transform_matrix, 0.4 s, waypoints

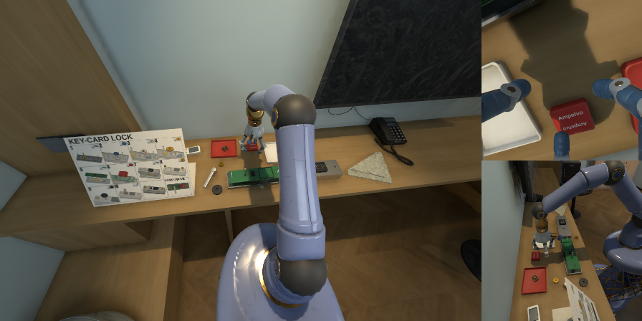R 600 5 67, -4 -2 -100, 79 61 -4, 70, tips 0 -43 147, 37 21 146, -37 21 146. Camera 16 142 701, 62 -8 -78, -12 -99 0
matrix: -0.606 0.794 -0.037 0.600 0.795 0.606 -0.016 0.005 0.009 -0.039 -0.999 0.067; gripper: 0.070; thumb: 0.000 -0.043 0.147; index: 0.037 0.021 0.146; middle: -0.037 0.021 0.146

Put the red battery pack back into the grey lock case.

matrix: -0.465 0.885 0.002 0.656 0.885 0.465 -0.019 -0.004 -0.018 -0.007 -1.000 0.036; index: 0.037 0.022 0.147
